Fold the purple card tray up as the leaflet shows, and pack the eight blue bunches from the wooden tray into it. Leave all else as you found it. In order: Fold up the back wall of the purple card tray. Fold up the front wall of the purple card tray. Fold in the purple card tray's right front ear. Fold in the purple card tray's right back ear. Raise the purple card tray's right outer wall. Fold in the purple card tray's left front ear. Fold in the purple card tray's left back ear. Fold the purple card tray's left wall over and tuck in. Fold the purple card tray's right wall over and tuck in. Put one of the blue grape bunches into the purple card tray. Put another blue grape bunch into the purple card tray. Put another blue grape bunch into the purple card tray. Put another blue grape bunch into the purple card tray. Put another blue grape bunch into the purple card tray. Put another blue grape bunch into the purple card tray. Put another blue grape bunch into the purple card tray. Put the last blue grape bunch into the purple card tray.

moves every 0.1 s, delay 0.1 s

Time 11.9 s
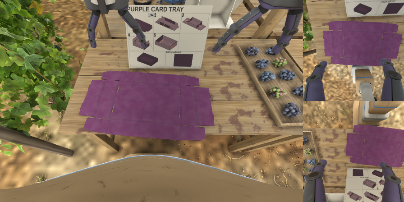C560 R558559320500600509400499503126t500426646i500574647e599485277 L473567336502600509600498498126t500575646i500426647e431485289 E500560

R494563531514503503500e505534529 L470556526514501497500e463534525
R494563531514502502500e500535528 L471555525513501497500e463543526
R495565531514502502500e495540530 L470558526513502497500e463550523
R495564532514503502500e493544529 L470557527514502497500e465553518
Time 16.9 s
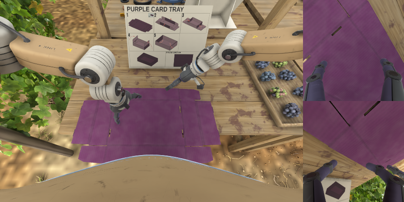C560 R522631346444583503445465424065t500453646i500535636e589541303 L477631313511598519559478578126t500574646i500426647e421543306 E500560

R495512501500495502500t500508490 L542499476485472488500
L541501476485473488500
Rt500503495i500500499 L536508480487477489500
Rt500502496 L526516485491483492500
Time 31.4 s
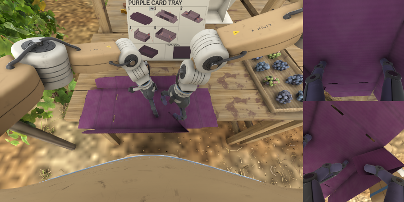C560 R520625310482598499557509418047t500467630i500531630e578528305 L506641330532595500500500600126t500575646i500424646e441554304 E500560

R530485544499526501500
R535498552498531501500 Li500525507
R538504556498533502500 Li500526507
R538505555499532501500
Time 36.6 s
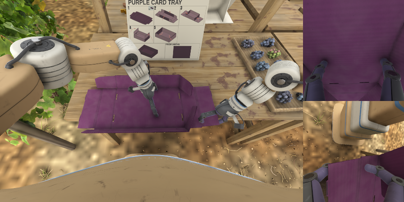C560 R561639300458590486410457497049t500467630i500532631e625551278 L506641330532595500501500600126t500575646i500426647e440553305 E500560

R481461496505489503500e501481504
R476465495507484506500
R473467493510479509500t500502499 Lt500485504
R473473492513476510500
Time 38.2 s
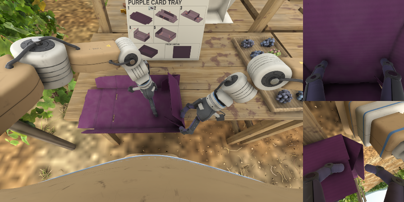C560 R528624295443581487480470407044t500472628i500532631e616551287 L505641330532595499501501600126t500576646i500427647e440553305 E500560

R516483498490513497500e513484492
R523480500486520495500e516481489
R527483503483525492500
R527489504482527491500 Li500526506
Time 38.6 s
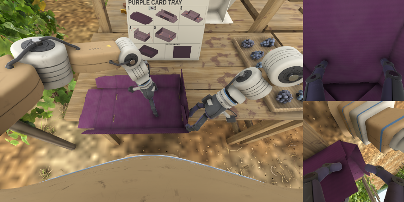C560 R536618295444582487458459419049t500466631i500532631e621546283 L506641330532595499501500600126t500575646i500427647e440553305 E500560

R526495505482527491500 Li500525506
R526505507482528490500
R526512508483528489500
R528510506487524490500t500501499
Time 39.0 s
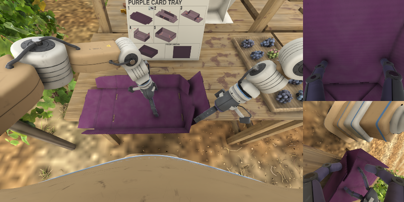C560 R547619298450586486426450455049t500466632i500532631e625543279 L506641330532595499501500600126t500575646i500427647e440553305 E500560

R531502504491518492500
R530486503495510495500t500501499
R526470501
R518459500
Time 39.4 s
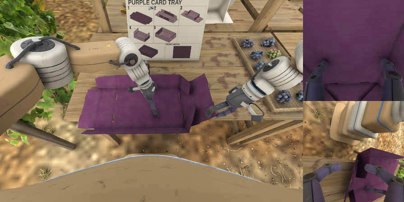C560 R560617299455588486414453479048t500468631i500532631e629541275 L505641330532595499501500600126t500575646i500427647e440553305 E500560

R509457499
R503471499 Li500524507
Lt500486505
hold
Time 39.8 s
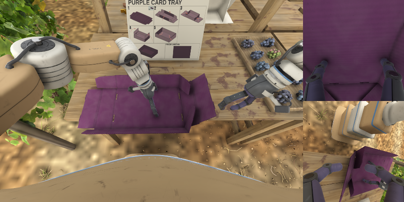C560 R565603299455589487414454479048t500468630i500532631e632534270 L505641330532595499501500600126t500575646i500426647e440553305 E500560

Li500524506
R497499501500499500500t500499502i500505507 L498510496t500488503i500519503
R487498509504493499500t500494510i500515515 L498498496t500486500i500516500
R474498519509486498500t500476515i500527514e480494530 L498483497t500487500i500513500
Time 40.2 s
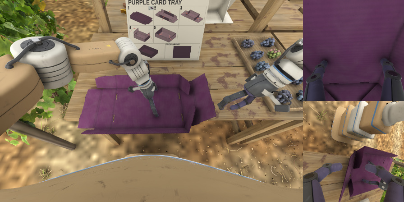C560 R564603300456589486414454477052t500467632i500536635e631534271 L505641330531595499501501600126t500574646i500428647e440553305 E500560

R461498529513479497500t500468512i500534508e466489542 L498466498t500490499i500509499
R454498535516475496500t500467505i500522503e456491547 L496455496t500494499i500509499
R450499538518473495500t500482501i500513500e449491546 L484457488500501501500t500495500i500510500
R449500539519472496500t500491499 L470464479500501502500t500494500i500511500
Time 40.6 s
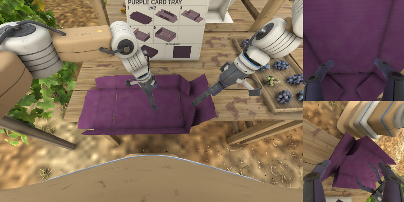C560 R547603313464593491426465443124t500430647i500571647e618531286 L504626328531595500501500600096t500558646i500446647e436547306 E500560

R450503539519472496500 L455479471500502503500t500493500i500511496
R451507540519472496500 L446492465499502503500t500492500i500511493
R452511540519472496500 L442500462499502503500t500492500i500513485e447497491
R453514539519472496500 L441502461499502504500t500492497i500506491e450489488
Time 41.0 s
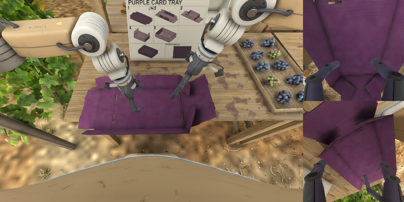C560 R527606331472596502456488411126t500425646i500574647e595528301 L485619316528596500503499600072t500549646i500461642e418542306 E500560

R454517539519472496500 L441501461499502504500t500492494i500504493e452490484
R457522537518474497500 L442501462499502504500t500492491i500502496e452496479
R466534528514481498500 L441502461499502504500t500493492e453499474
R478544516509489499500 L443503462499502504500t500496494e453499469
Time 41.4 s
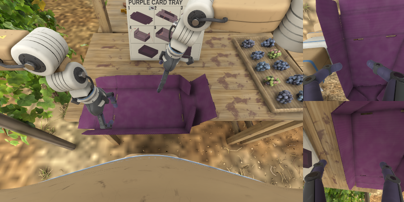C560 R508615348474595514494513401126t500425646i500574647e570530306 L460620300523597500505498600054t500538639i500468632e396539299 E500560

R489546506505495500500 L450510466499502504500t500498496
R496542501 L458519472499502504500t500498496
R500535499 L474531484t500495497i500503499
R501524499 L490538499t500491499i500513495
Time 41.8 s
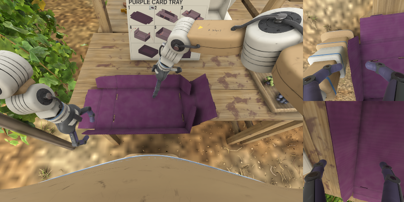C560 R504633351474595517501518402126t500425646i500574647e560542305 L439626288518598499508499600050t500534632i500468631e378541286 E500560

R502516499 L499535508t500500499i500499500
R502511499 L501525511t500502499
R502511497 L500513508
L500503503501500500500t500501499i500497501
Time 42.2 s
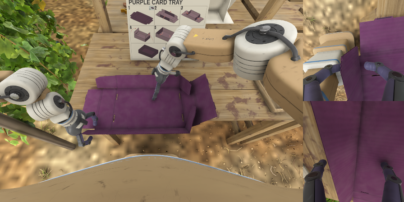C560 R503637352473595515501516401126t500425646i500575646e556547304 L438640292518598499508500600047t500532631i500469630e378550284 E500560

hold
Ri500498501
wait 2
L502498499
Ri500498500 L503498499
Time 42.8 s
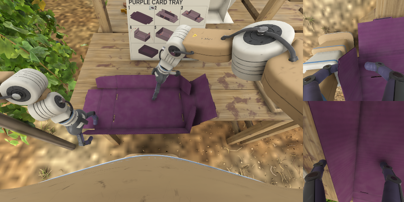C560 R503638352473595514501515401126t500425646i500574646e556547304 L438640292518598499508499600048t500532630i500468631e378550283 E500560

hold
Ri500498501
hold
R502509498
L502495505499502500500
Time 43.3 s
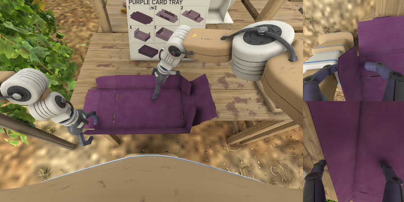C560 R503638352473595514501515401126t500425646i500574646e556547304 L438640292518598499508499600048t500532630i500468631e378550284 E500560

L502487519498505500500
L506482530497509500500
L514480534497513500500
L523481531498515499500
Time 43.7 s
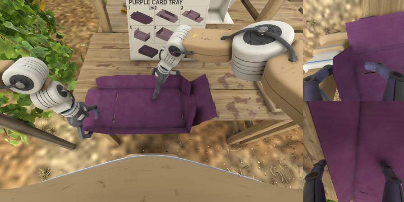C560 R504638352473595514501515401126t500425646i500574646e556547304 L439636299518598495516502599048t500532630i500468631e381547288 E500560

Ri500498502 L530482525502514499500
L535484518506514500500
L539488510508513500500
L541493503507513499500
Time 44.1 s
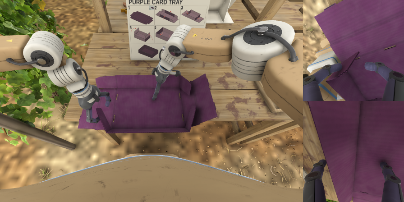C560 R503638352473595514500515401126t500425646i500574647e556547304 L451629310517598493537500593049t500532630i500467631e393543297 E500560

L541499496505513499500i500502499
L538503491503511500500
L530505488502507500500
Ri500498500 L520505489501504499500
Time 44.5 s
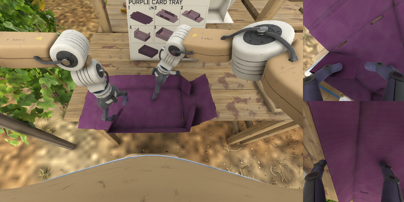C560 R503638352473595514500515401126t500425646i500574647e555547304 L468628310517599498553493584048t500532630i500468630e407544303 E500560

L509502493501502499500
L502492497
L500475500e501476503
L495466509499495501500e497467502
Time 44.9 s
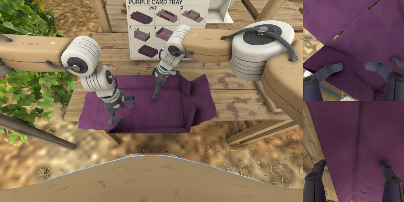C560 R503638351473595514500515401126t500425646i500574646e555547304 L473627307518598498557491582047t500532630i500469630e411541305 E500560

L483469526498486501500i500500501e487472497
L473481542496477500500i500499501e483477495
L466494552496472500500e486488495
L463501557496470500500e492499497
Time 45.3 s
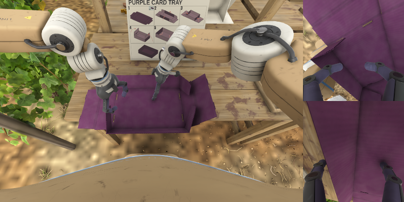C560 R503638352473595514500515401126t500425646i500574646e555547304 L466618318518598498540494591047t500533630i500469631e406533304 E500560

L462504558496469500500e500505501
L464504556497470500500e510503504
Ri500498502 L464505554497471501500
L469510548497474501500
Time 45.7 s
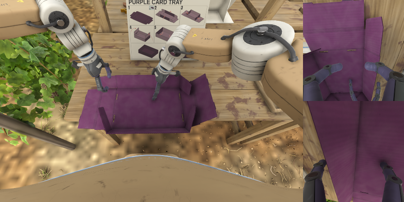C560 R503638351473595514500515401126t500425646i500574646e556547303 L451619343518598500496501600048t500533630i500468631e406532303 E500560

L478525535498480501500
L488537518500489501500
Ri500497501 L495540498501495501500
L500534482501497501500
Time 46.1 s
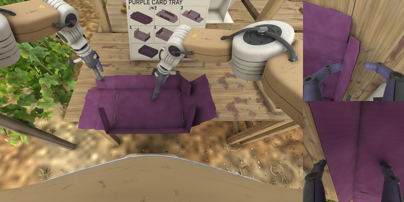C560 R503638351473595514500515401126t500425646i500575647e555547303 L440629359518598501467506594048t500533630i500468631e421541306 E500560

L504514470502493500500e455504490
L509494465503487500500
L516483465504481499500
L524481468503477498500
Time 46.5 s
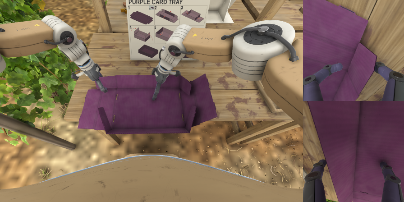C560 R503637351473595514500515401126t500425646i500574647e556547303 L441636349517598505456503590048t500533630i500468631e405544302 E500560

L531483474501476497500
L537485481499476497500
L540489489497477496500
L541493496495477496500
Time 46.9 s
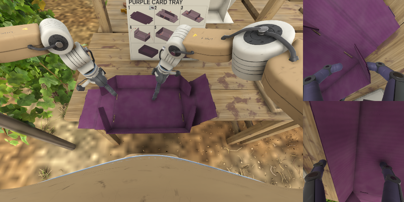C560 R503637352473595514501515401126t500425646i500574647e556547304 L453629339517597514428502569048t500533630i500468631e400544300 E500560

L540497504495478497500
L539501509496480497500
L532503511498485498500t500499499
L522504510499491499500
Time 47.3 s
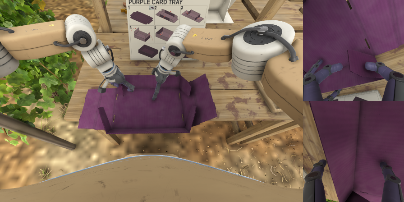C560 R503638351473595514500515401126t500425646i500574647e555547304 L470628340517598514410510542048t500533630i500468631e414546305 E500560

L512502506500496499500
L504496502
Ri500498500 L500479500
L498463498500499500500e495473502
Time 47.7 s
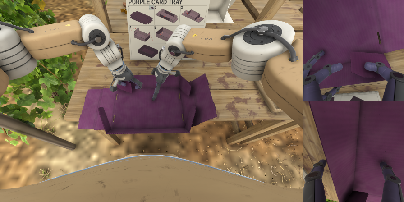C560 R503638351473595514500515401126t500425646i500574647e555547303 L476629343517598514407512534048t500532629i500468631e420547306 E500560

L488458491497498498500e484463501
Ri500498501 L475462483494497497500t500500501e469462494
L457479472491495494500e448478487
Ri500497502 L444495463488492492500e435496477
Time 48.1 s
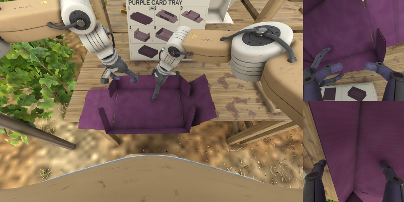C560 R503638351473595514500515401126t500425646i500574646e555547303 L470614340519597511406515531048t500532630i500468631e412534305 E500560

R501509498 L438503460487492491500
L437505459486492491500
Ri500497502 L440506459487492491500
L442510459487492492500
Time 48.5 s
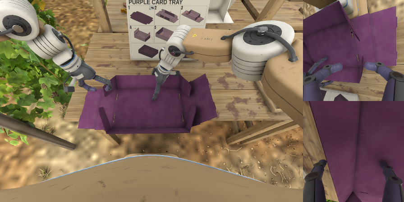C560 R503638351473595514501515401126t500425646i500574646e556547304 L446613325531595498406531516048t500532630i500468631e385534292 E500560

L451522461489494494500
L464534465492496495500
L479543473496498497500
L489547478
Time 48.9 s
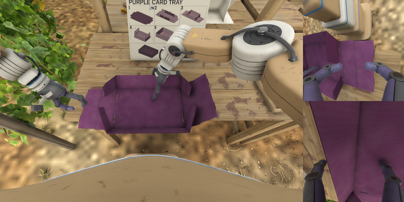C560 R504638352473595514501515401126t500425646i500574647e556547304 L425622309541590487409542501048t500532630i500468631e369540275 E500560

L495544482
L497536485500499501500
L499520491
hold
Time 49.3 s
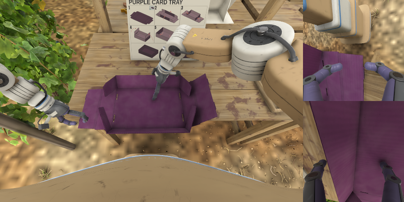C560 R504638352473595514501515401126t500425646i500574647e556547304 L421641301542590486409543500048t500532630i500468631e368548271 E500560

L501499499
hold
Ri500497502 L503499499500500498500t500502503i500496505
L511501500500500492500t500504505
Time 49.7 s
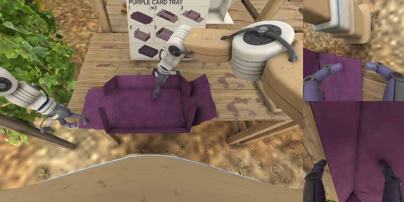C560 R504638352473595514501515401126t500425646i500574647e556547304 L422643300543589486410543500049t500533631i500467632e368549271 E500560

L518500501500500488500
L521491500501501492500
L520480499502502497500
Ri500497501 L518468499503503499500
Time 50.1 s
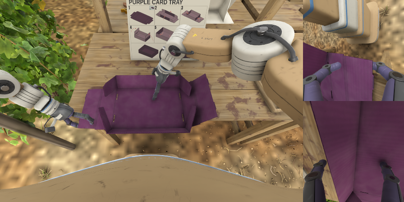C560 R504638352473595514501515401126t500425646i500574647e556547304 L429641300552584486415553501056t500536635i500464636e368551271 E500560

R503509497506503499500 L516461497503506499500
R509510496505513499500 L518459496506510498500t500499499
R515510495505523499500i500497501 L523461495509514497500t500498499
R517510493505528498500 L528466493512520497500e503488508
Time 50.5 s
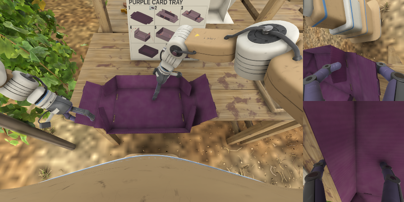C560 R506638352476595517488515402126t500425646i500574647e558547304 L436625299553584487417554514058t500538635i500464636e367546270 E500560

R516509492505528497500i500497501 L531470492514525496500e506490512
R514509491504526496500 L530478491516527496500e508493515
R512509491504524496500 L527486491517527495500t500498500
R510509490504523495500e493507497 L525492491517527492500
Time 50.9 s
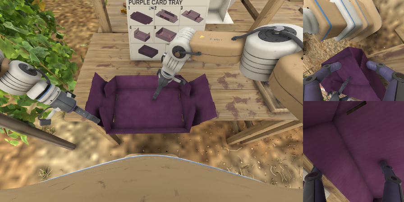C560 R513638349488596524449515415126t500424645i500575646e563548305 L449614296552584487436549559057t500537635i500464636e369541275 E500560

R509509490503521495500e488506497 L522495493517526491500t500497500
R508509490502519495500t500502501 L517497494518526491500
R507509491502517495500i500496502 L513499494520525491500
R504509494503510496500 L509501494521524491500
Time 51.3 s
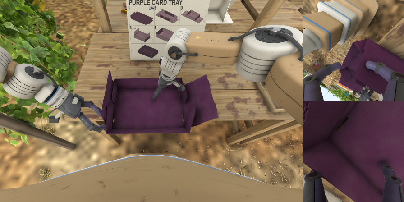C560 R516638346497597524431515429126t500425646i500575646e561548304 L456613293557581487467538587055t500536635i500464636e370542276 E500560

R502509496 L509504494523523492500t500499500
R501509497504503497500 L510507495525521494500
L512510495526520495500t500500501
L512514495526519497500
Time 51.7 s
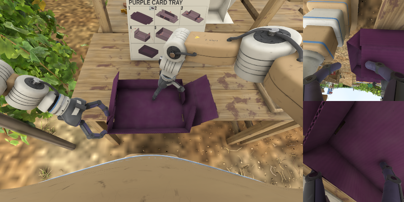C560 R517638346498597523428515432126t500425646i500574647e560549304 L460616292564577497505501600054t500535634i500464636e368546272 E500560

Ri500496501 L510517496526518498500t500501501
L509517497524514497500t500501501
L507517498522511496500
Rt500501501 L504516500520510497500t500502502
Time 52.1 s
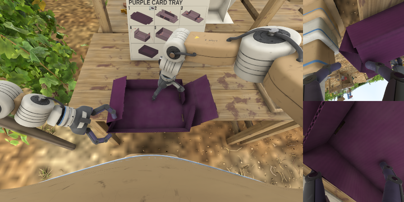C560 R516638346498597523428515432126t500425646i500574646e560549304 L463622291567574508523469592054t500535634i500464636e367551269 E500560

L503514503516509498500
L502510511508507500500e504503507
Ri500496502 L501506519499505502500t500502501
Rt500503501 L500503525493502504500
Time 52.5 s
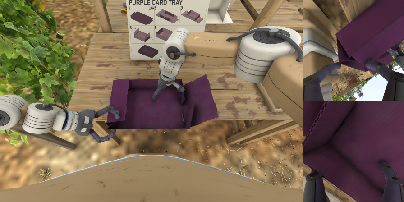C560 R516638346499597524428515432126t500424646i500574646e560549305 L464626295571570513533451581055t500536635i500464636e367555267 E500560

Ri500496503 L498501522490501506500
Ri500496503 L496500506493506509500
L493501492498513513500t500500499
L489500486505526518500
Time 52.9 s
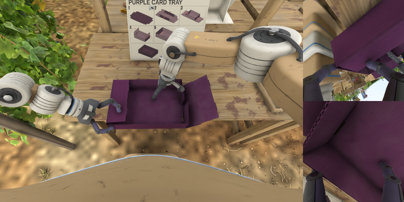C560 R516638346498597523428515432126t500427647i500574647e559549304 L463627300564577502543462582059t500539636i500463636e371552276 E500560

L486500490511535520500t500497499
L487500501514534517500t500497500
L491501512514526512500t500496500
Rt500500499 L497502522509511504500
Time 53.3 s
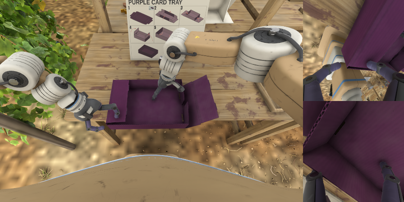C560 R516638346498597523428515432126t500427647i500574647e559549304 L457627298542590492582466547057t500538635i500464636e378546286 E500560

Ri500496501 L503504529504499499500
Rt500499500 L506505531502494498500t500499501
Rt500499500 L507504529501494498500
R501509498 L505502518
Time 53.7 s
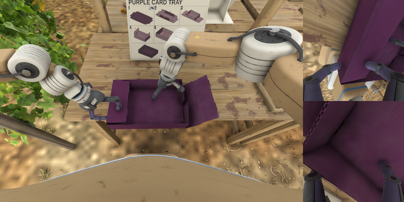C560 R516638346498597523428515432126t500425646i500574646e560549304 L459629311543590498582462543055t500535635i500464636e383547290 E500560

L502501506t500501501
L500500500500498501500
L500500500
L501500500500499500500
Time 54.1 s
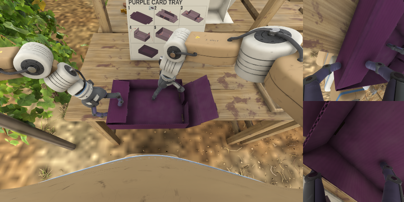C560 R516638346498597523428515433126t500425646i500574646e560549304 L459629312543590499581462545055t500536635i500464636e384547291 E500560

Ri500495502
hold
L500501502500499502500t500497498i500505495
R500509499504499496500 L502504513502499508500t500495495e518494515
R499509500504496496500 L503507522504501513500i500499500
